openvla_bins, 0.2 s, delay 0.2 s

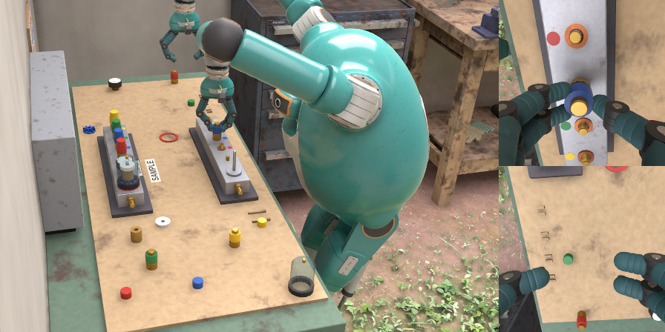R -193 -320 1998, -5 85 52, -96 10 -26, 54, tips 0 -36 134, 12 34 134, -12 35 134. L -91 -114 1856, -4 85 52, -99 4 -15, 16, tips 0 17 145, 12 -17 146, -12 -16 146. Base. Camera 973, 5 -85 -52

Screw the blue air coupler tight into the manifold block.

128 128 128 128 128 128 109 128 128 128 128 128 128 128 128 128 128 128 129 124 203 173 3 128 124 124 128 132 126 128 132 126 128 128 128
